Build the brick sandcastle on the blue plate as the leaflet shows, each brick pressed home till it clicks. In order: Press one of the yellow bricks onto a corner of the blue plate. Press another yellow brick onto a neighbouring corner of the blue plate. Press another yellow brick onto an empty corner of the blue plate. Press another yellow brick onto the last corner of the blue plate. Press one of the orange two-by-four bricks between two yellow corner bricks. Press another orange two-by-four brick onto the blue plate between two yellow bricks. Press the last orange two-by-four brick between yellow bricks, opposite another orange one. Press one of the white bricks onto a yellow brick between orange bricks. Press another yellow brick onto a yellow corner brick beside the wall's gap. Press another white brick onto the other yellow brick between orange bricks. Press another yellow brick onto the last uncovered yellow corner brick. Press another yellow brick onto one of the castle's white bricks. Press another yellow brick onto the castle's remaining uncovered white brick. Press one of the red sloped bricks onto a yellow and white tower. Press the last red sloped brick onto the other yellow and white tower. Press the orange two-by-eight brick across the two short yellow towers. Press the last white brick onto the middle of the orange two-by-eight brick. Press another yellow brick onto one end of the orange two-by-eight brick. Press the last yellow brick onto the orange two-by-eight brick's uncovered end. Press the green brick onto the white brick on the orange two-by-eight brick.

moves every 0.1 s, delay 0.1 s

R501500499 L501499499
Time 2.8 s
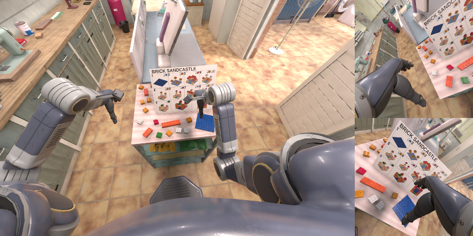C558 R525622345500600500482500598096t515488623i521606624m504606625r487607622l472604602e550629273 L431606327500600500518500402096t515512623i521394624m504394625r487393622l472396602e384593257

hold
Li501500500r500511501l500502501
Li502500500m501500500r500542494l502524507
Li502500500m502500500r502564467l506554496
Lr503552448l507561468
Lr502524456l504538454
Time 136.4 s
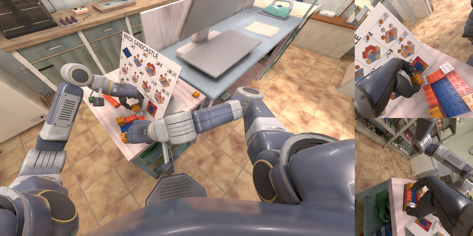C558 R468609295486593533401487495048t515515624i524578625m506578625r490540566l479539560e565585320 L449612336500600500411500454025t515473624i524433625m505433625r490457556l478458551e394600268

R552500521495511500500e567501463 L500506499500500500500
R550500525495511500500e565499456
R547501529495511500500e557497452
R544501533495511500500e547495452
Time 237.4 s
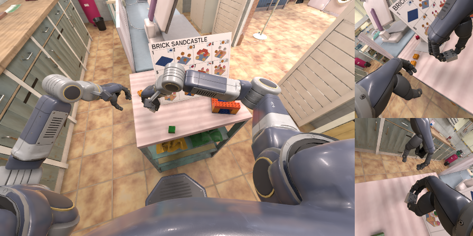C558 R472611336500600500417500556025t515527624i525567625m505567625r491541558l479540552e569576322 L437609342512599505473508404049t515485625i524422625m507421625r490460566l479461560e385596254

R554486505500518500500e538496483 L518501541499481496500
R555488505500518499500e540498480 L518502542500481496500
R556490505500518499500i496479493r500501499l500501499e537498477 L518503542499482496500
R556491505499519499500e536499474 L518503541499482496500
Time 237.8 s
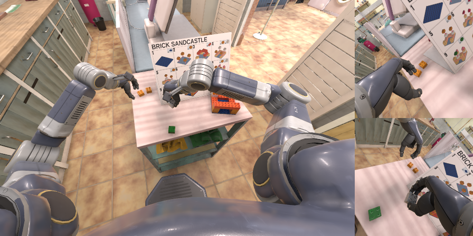C558 R496606339500600500436500577025t515527624i525566625m506567625r490541557l479541552e587575315 L444610361517598507501507400049t515485625i524422625m507421625r490460566l479461560e391593271

R556493505499519500500e533499471 L517506540498482495500
R555494504500518500500t504537484r500501499e532501468 L516508538498483496500
R555495504500518499500e529502467 L513511532499485497500
R555496505500518499500e526502466 L510512524499488497500
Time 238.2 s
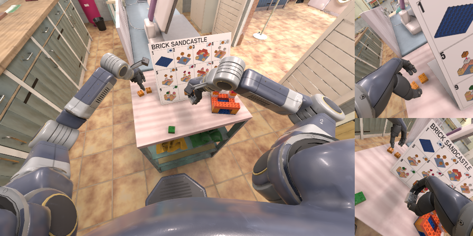C558 R520603341500600500460500592025t515527624i524567626m506567625r490543556l478541551e602575302 L452614378521597508526502403049t515485625i524422625m507421625r490460566l479461560e402589286

R555498505500518499500e523501465 L505512513499492498500
R555499504500518500500e520502463 L501510504500495499500
R554501504500518500500
R552504504500518499500 L499502498
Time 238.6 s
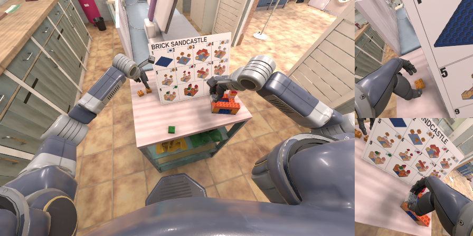C558 R544602344499600500487500599025t515527624i524567626m506567625r490543556l478541551e613576285 L454619383523597509536500407049t515485625i524422625m507421625r490460566l479461560e408589291

R542510504500515499500
R530516503500512499500
R515516501e501507488
R504512499500502500500
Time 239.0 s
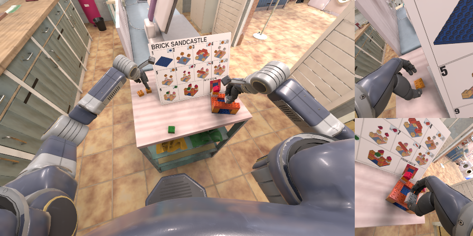C558 R561608346500600500508500600025t515527624i524567626m506567625r490543556l478541551e617581273 L454619383523597509536500407049t515485625i524422625m507421625r490460566l479461560e408589290

R499506498 L499499499
hold
Rt504536485i497479493m499482493
hold
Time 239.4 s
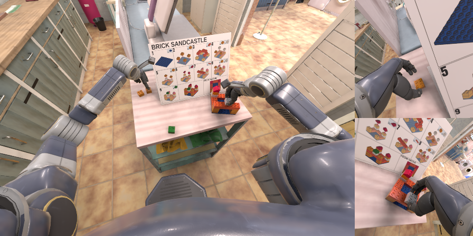C558 R561610346500600499508501600025t515527624i524567626m506567625r490543556l478541551e617582271 L454619383523597509536500407049t515485625i524422625m507421625r490460566l479461560e408589290

hold
hold
R499499499 L499499498
Rt504535485 L498499498
R499499499
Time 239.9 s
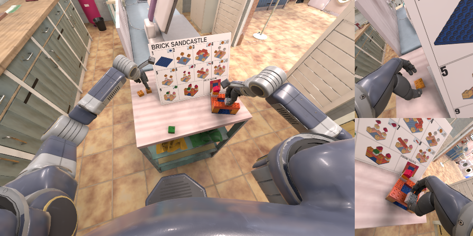C558 R561610346500600499508501600025t515527624i523567626m505567625r490543556l478541551e617582271 L454619383523597509536500407049t515485625i524422625m507421625r490460566l479461560e408589290

Ri498480493
R499499499
hold
R499501499 L500504499
R499503498 L499513500
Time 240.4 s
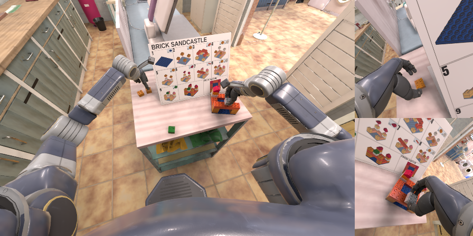C558 R561610346500600500508501600025t515527624i523567626m505567625r490543556l478541551e617582271 L453619383523597509536500407049t515485625i524422625m507421625r490460566l479461560e407589290

R500505498501500500500 L499520500t501497499i500501500m500501500
R501506500 L500521499t501487498i500506500m499506499r500500498l500500498
R500505499 L500516499t500493500i500507500m500507500r499500500l500500499
R498501497 L499511499t500490500i500511500m500511500l500500501
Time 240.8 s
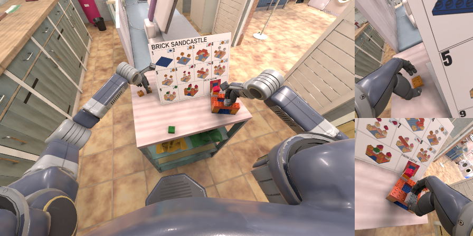C558 R561613346500600500508500600025t515527624i523567626m505567625r490543556l478541551e616584270 L453627384523597509536500407039t515478624i524425625m506425624r490460565l479461559e409593289

L499506499t500492501i500511500m500510501r500500501l500500501
R501501501 Lt500498500i500503500m500502500
R503503502 Lt501485495i499506498m500505497r500499498l500500498
R501507500 Lt503470488i498513495m499512494r500500497l501500497
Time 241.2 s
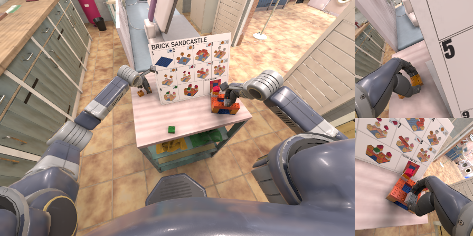C558 R561613347500600501508499600025t515527624i523567626m505567625r490543556l478541551e616584270 L453629384523597509536501407029t515475625i524432626m506431625r490460566l479461560e409594288

R500510499t503535486 Lt504462483i498518494m499517493r500500497
R500512498 Lt504464484m499517493r500500497l501499497
R500513498 L500496500t504463483i497521493m499520492r500500497e498495502
Rt505536485 L500489500r500500497l500500498
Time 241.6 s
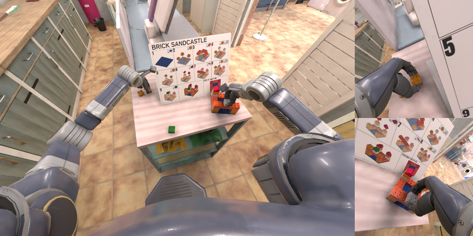C557 R561614347500600502508498600025t514527624i523567625m505567625r490543556l478541551e616585270 L453629384523597509536500407025t515472623i524432625m506431624r490460562l479460556e409594289

L501480501r500500497l500500498
Rt505538484i498479493m500482492 L501472501500501500500l500500498
Rt505539483m500481492 L501477500m500519492r500499497l500499498
Ri498479492 L501493500
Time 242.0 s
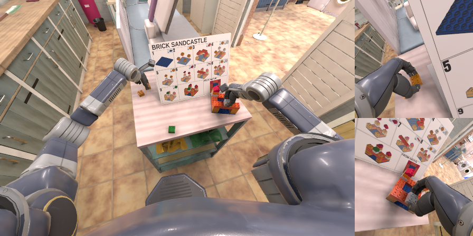C557 R561614347500600502508498600025t515526624i523566625m505566625r490543556l478541551e616586270 L453620384523597509535501407025t515472624i523432625m506432624r490460559l479460553e408591291

L501504500
Rt505539482 L501504501r500499498l500499499
hold
L500500500
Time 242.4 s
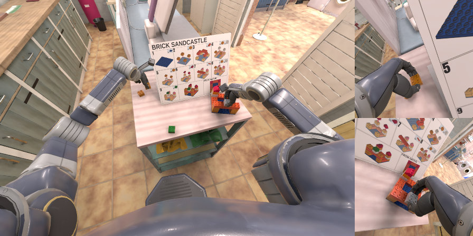C557 R561614347500600502508498600025t515526624i524566625m505566625r490543556l478541551e616586270 L453621384523597509535500407025t515472624i523432625m507432624r490459557l478459552e408590291

Lr499498499l500499499
R500508498t502521494i499489497m500490497 L499497497
R499502499499500500500t500500501i500499500m500499500 L498492493500501500500
R498499499500500500500t500498500i500501500m500501500 L498483484500502500500e488496495
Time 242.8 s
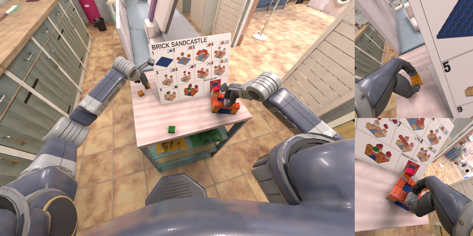C558 R561614347500600501508499600026t515526624i524566625m505566625r490543556l478541551e616585270 L453620383523597509535500406025t515472624i523432625m507432624r490457556l478458551e408590290

R498499499t500498500i500503500m500503500e501497502 L500472472500504500500
Rt500498499i500504500m500504500 L504466464500505500500
R499498498t500493500i500508500m500508500r500499502l500499501 L510465461500505500500
R500495498r500497503l500498505 L519468460499505500500
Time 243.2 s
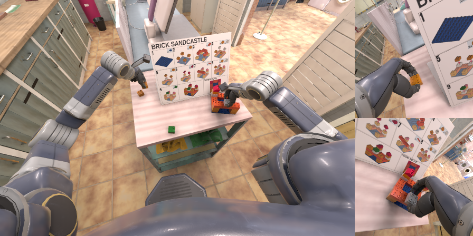C558 R561613347500600501508499600033t514522624i524570625m505570625r490543556l478541551e616584270 L454608371523597508530501405025t515472624i523432625m507432624r490457556l478458551e402589286

R500489499t501496500m501505500r500498506l500499504 L527472462499505500500e500491505
R501478501t501500500r500499504l500499503 L534476464499505500500e505489510
R502466503l501499504 L538479466499505500500e510489514
R506459509t500498500i500503500m500503500r500500502l501499504 L541482469500506500500
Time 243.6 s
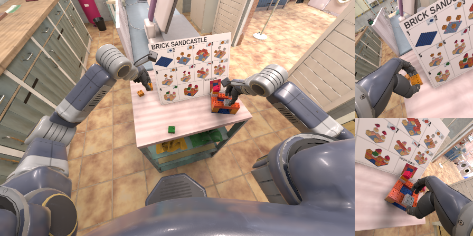C558 R561606347500600502508498600044t515517624i524576625m506576625r490540561l478540555e617582272 L466597355524597506523500403025t515472624i523432625m507432624r490457556l478458551e401585288

R511459519r500500502l501500504 L543484471500506500500
R516465527r500500502 L546488473499505500500
R520473533r500500502e498480516 L548491476499505500500e530489521
R521481533r500500502e498484513 L549494479500505499500e532488519
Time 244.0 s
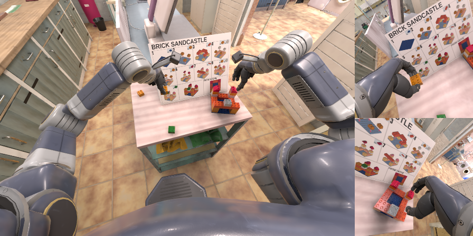C558 R566590357500600501508499600048t515515624i524578625m506579625r490540564l479539559e617572279 L486590343524597504515500401025t515472624i523432625m507432624r490457556l478458551e410581296

R518486528r500500502 L550496481500506499500
R513490520 L551498483500506500500
R508493513 L552501486500505500500
R503496506 L552504490500505499500e540494509
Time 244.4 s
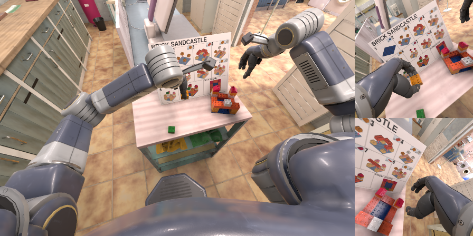C558 R574585368500600501508499600048t515515624i524578625m506579625r490540566l479539560e616566284 L508589336524597502507500400025t515472624i523432625m507432624r490457556l478458551e426577304

L552507494500505499500e540494506
R499499499 L550511499500505500500e537495504
L549516505501505500500
L545520513501505499500
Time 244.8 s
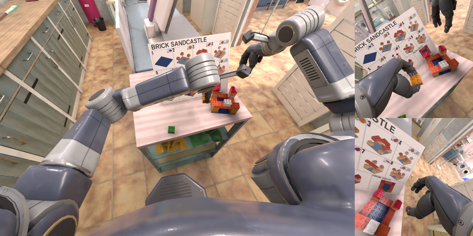C558 R574584369500600501508499600049t515515624i524578625m506579625r490540566l479539560e615566285 L531593335524597499500499400025t515472624i523432625m507432624r490457556l478458551e444574307

L540525519500505499500
L530526523500504499500
L519525522501504499500t503463483e512504497
L509521516
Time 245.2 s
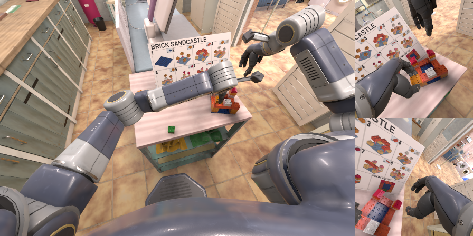C558 R574584369500600501508499600049t515515624i524578625m506579625r490540566l479539560e615566285 L547604343524597497493499400025t515472624i523432625m507432624r490457556l478458551e456575306

L501515507
L498509501
L498504500
L499500500500500500500
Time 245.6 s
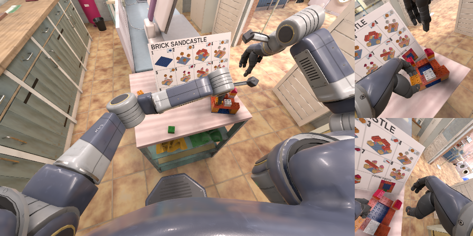C558 R574584369500600501508499600049t515515624i524578625m506579625r490540566l479539560e615566285 L549610346525597498491500400025t514472624i523432625m507432625r490457556l478458551e458577305

L499499499
hold
L499500499
L499502500
L499504501
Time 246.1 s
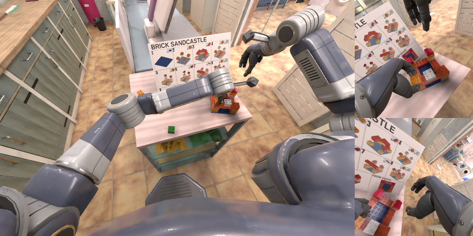C558 R574584369500600501508499600049t515515624i524578625m506579625r490540566l479539560e615566285 L549610346524597498491500400025t514472624i523432625m507432625r490457556l478458551e458578305

L498505502
L498504502500499500500
L499502502
L500500499
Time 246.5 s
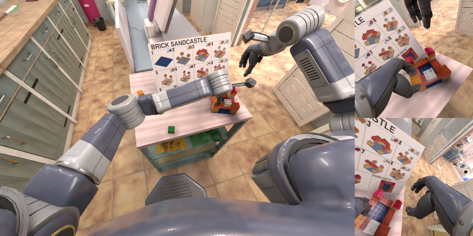C558 R574584369500600501508499600049t515515624i524578625m506579625r490540566l479539560e615566285 L548612348524597498492500400025t514472624i523432625m507432624r490457556l478458551e458579305

L500500495
L500502493
L499506495
L498509497
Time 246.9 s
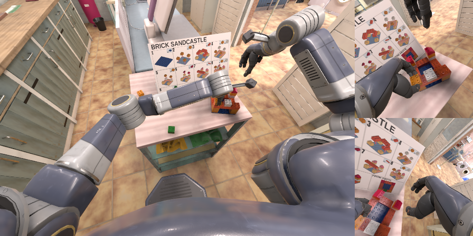C558 R574584369500600501508499600049t515515624i524578625m506579625r490540566l479539560e615566285 L549612347525597498492500400025t514472624i523432625m507432624r490457556l478458551e458579304

L498512498
L499512498
hold
Lt505463483
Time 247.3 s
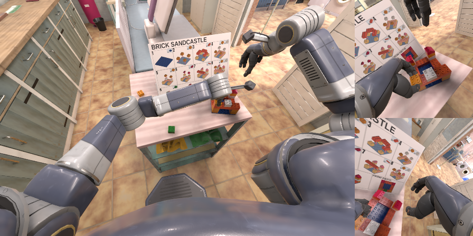C558 R574584369500600502508498600049t515515624i524578625m506579625r490540566l479539560e615566286 L549614347525597499492501400025t514472623i523432625m507432624r490457556l478458551e458580305

hold
R500500500
L499508498499500501500t502480494i499510498m499510497
L499502498500500500500t499500500i500501500m500501500
L499499498t500502500i500499500m500499500
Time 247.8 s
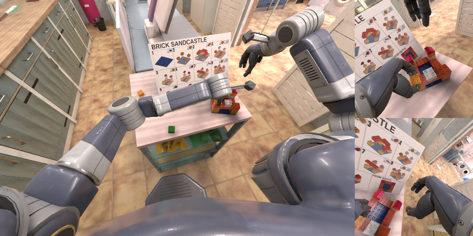C558 R574585370500600502508499600049t515515624i524578625m506579625r490540566l479539560e615566286 L549613347525597499492501400026t515472624i523431625m507431624r490457556l478458551e458580305

L499499498t500502500i500498500m500498500
R498496494 Lt500503500i500496500m500497500
R497493487500498500500 L499498498t500509500i500492500m500492500r500501502l500501501
R490489479500497500500 L499494499m500492500r501504504l501502505
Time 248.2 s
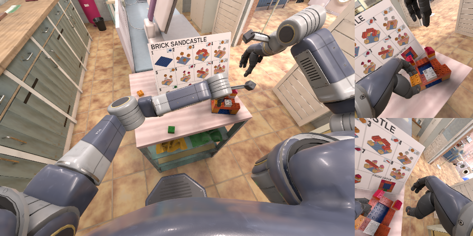C558 R574584368500600501508499600049t515515624i524578625m506579625r490540566l479539560e615566285 L549613346525597499492501400033t515476624i523428625m507428625r490457556l478458551e457580304

R480485470500495500500e503493494 L499487499t500506500i500497500m500496500r500501505l500501503
R468483467500494500500e502489498 L492482495501501500500t500501500i500501500m500501500r500501503l501502505
R459485470500494499500e497488508 L479478489501504500500r500499505l500500503e479494505
R451489476500494499500e492488519 L466482483500507500500t501502500i501498500m500499500e465500504
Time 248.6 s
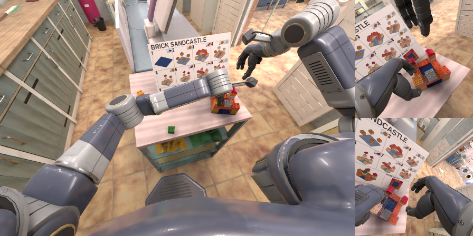C558 R564578356500600502500498600049t515515624i524578625m506579625r490540566l479539560e616563282 L546608345525597499491502400044t514483624i523424625m507423625r490459561l478460556e456579305

R447492482499493500500e487487526 L456490479499509500500l500500502e456508500
R446494486499493500500e483486531 L452496477499509500500r500500502e452513495
R446497489499493500500e479486534 L452499476500509500500e451514490
R446499491500494500500e474487535 L453501475500509500500r500501501l501500501e452514486
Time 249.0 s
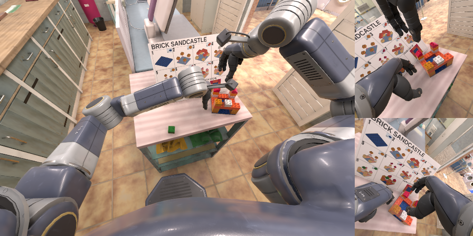C558 R542575349501600501490499600049t515515624i524578625m506579625r490540566l479539560e612557293 L528603336525597496478502402048t515485624i524422625m507422625r490459565l478460558e438581305

R445500494500494500500e470488536 L453502474499509500500r500501501e452515481
R445502496500493501500e466489535 L452503474499509501500l501501501e453515477
R445503499500493501500e463490532 L452503475500509501500e453515472
R445505500500494500500e460493530 L452504475500509500500e454515466
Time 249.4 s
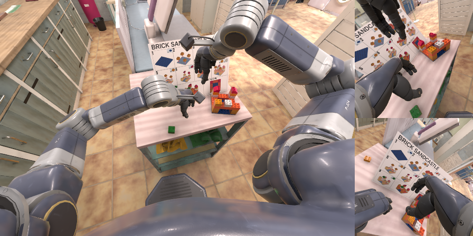C558 R518576347500600501481499598049t515515624i524578625m506579625r490540566l479539560e599551308 L508604325524597493466502406048t515485624i524421625m507422625r490460566l479461559e417587297

R445506502500494500500e457495528 L452503475499509500500e456514461
R446509503500493500500e457498524 L452503475499510500500e460514455
R447510505500493500500e458500520 L453504476500510500500e463512450
R448512507500494500500e457503517 L453504476500509501500e468512447
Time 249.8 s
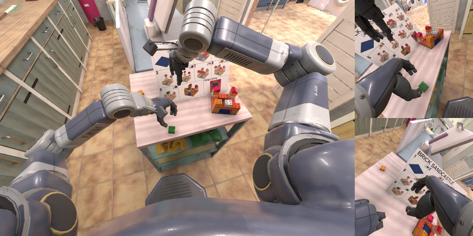C558 R495579348501600500471500596049t515515624i524578625m506579625r490540566l479539560e581548320 L487606315524597490453502412048t515485624i524421625m507422625r490460566l479461559e399594279

R449513509500494501500e458505514 L453503476499509501500e474512444
R450516511501493501500e460507511 L454503476499509500500e480511442
R452519513501493501500e459510508 L455503476499509500500
R454521515500494500500e462510505 L458502478500508501500
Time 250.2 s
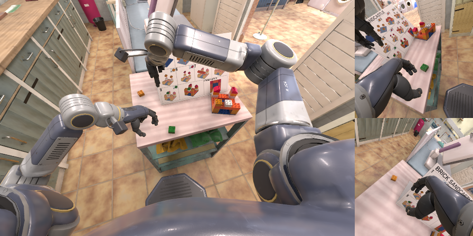C558 R472586353501600500462500592049t515515624i524578625m506579625r490540566l479539560e562550326 L467608304522597487442502419048t515485624i524421625m507422625r490460566l479461559e387599255

R456523518500494500500 L464501482500507501500e497504459
R460526521500493501500 L474501487499505500500e500501470
R464530524501493501500 L484500491499503500500
R471535526501494501500 L492501495
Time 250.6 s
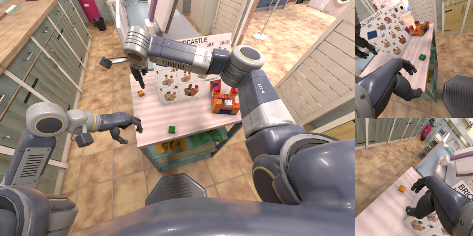C558 R453597361501600499453501588049t515515624i524578625m506579625r490540566l479539560e545554328 L453608297521597485435502424048t515485624i524421625m507422625r490460566l479461559e386602236

R477537528500494501500 L497500498500501501500
R484536528500494501500
R492532524501495501500
R498525518501497501500
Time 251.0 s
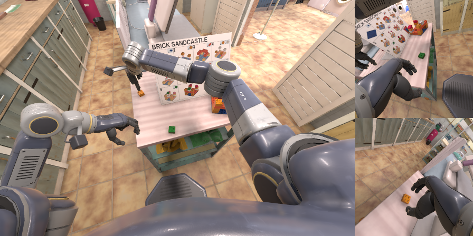C558 R443612372501600499445501583049t515515624i524578625m506579625r490540566l479539560e533563326 L452608296520597484434502425048t515485624i524421625m507422625r490460566l479461559e386602233

R502516513500498501500
R502508507
hold
R502500500501500500500
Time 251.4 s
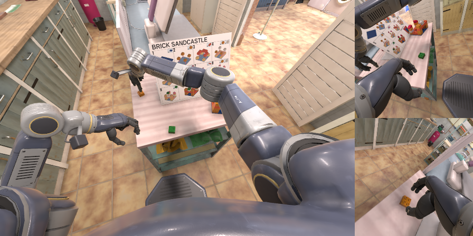C558 R442619377500600499443501582049t515515624i524578625m506579625r490540566l479539560e530567325 L452608296520597484434502425048t515485624i524421625m507422625r490460566l479461559e386602233

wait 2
R501499499
hold
R502499499 L503500500
hold
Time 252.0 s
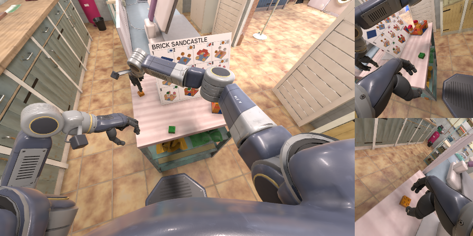C558 R442619377501600500443500582049t515515624i524578625m506579625r490540566l479539560e530567325 L452608296520597484434502425048t515485624i524421625m507422625r490460566l479461559e386602233

hold
hold
R502508498
R502518497t500503500i500497500m500497500
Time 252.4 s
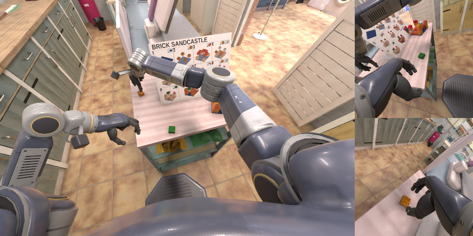C558 R443619377501600500443500582049t515515624i524578625m506579625r490540566l479539560e531567325 L452608297520597484434502425048t515485624i524421625m507422625r490460566l479461559e386602234

R502522498t501507500l500500499e500509498
R502519498t500503500i500497500l500499500e498506499
R502513499t500509500i500490500m500491500l500499500
R501508499t500510500i500488500m500489500l500500501
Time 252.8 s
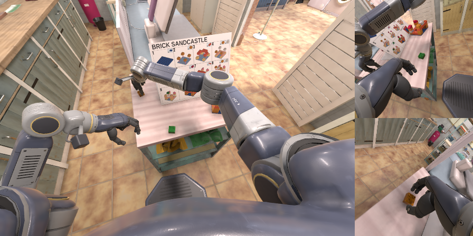C558 R443627377501600500443501582041t515520624i524576625m506576625r490540566l479539559e531571324 L452608297520597484434502425048t515485624i524421625m507422625r490460566l479461559e386602234

R501504499i500488500m500489500
Rt500502501i500499500m500499500l500501500
Rt501513497i499493498m500495498r500500499l500500498
Rt503529489i498486495m500488494r500500497l501500497
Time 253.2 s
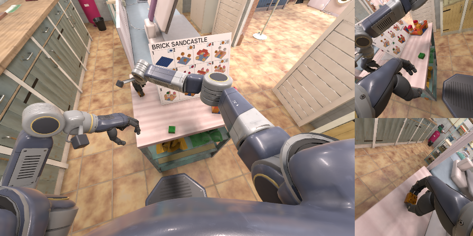C558 R443629377500600500443500582028t515524625i524567626m506568626r490540566l479539560e531572324 L452608297520597484434502425048t515485624i524421625m507422625r490460566l479461559e386602234

Rt505540482i497480493m499482492
R501499499t505538483m499482492r500500497l501501497
R501492499t505539483i497478492m499480492r500500497
R502484496500501500500l500500498
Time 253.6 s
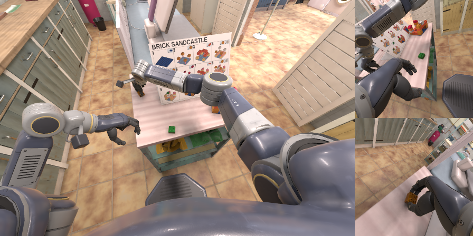C558 R443629377501600500443500582025t515527624i524567625m506568625r490540563l479539557e531572324 L452608297520597484434502425048t515485624i524421625m507422625r490460566l479461559e386602234

R503476482500503500500t505539482r500500497l500500498
R506473466500505500500
R515473459500506500500t505538483r500500497l500501498e523487506
R526475460500507500500e528486506
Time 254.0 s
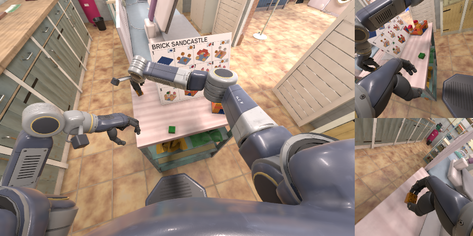C558 R444621369501600500446500584025t515527624i524566625m507567625r490540560l479540554e535568325 L452608296520597484434502425048t515485624i524421625m507422625r490460566l479461559e386602234

R535478463500507500500i496479493m498481492r500501498l500501498e533490504
R540481466499507500500e535493502
R544484469499507500500t505537484l500501498e537494500
R547486472499507500500r499501499e539493498
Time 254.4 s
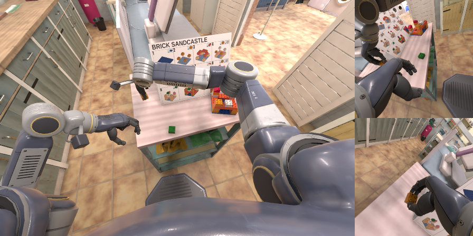C558 R457611354500600501455499589025t515527624i523567626m505567625r491541557l478541552e549564328 L452608297520597484434502425048t515485624i524421625m507422625r490460566l479461559e386602234

R548487475499507500500
R550489477499507499500 L501498499500499500500
R551490479499507499500t503536484m501483492r500502499 L503493500500497501500
R552491480499507499500e542497487 L508487502500495502500
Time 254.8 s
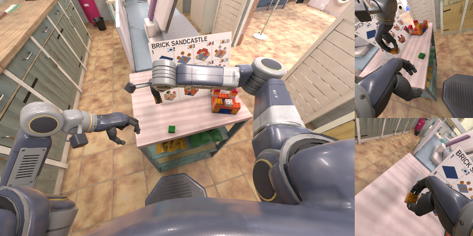C558 R478605343500600500465499594025t516527624i522567626m505567625r490542556l478542551e566561326 L452607297520597484434502425048t515485624i524421625m507422625r490460566l479461559e385601234

R553492482499507499500e544496483 L521484508500490504500
R554493484499507499500e547498478 L533484515500485506500
R554495486499507500500t502536485i498480493m499483493e546502473 L542489518501483507500
R554496488500507500500e546503468 L546496520502483507500
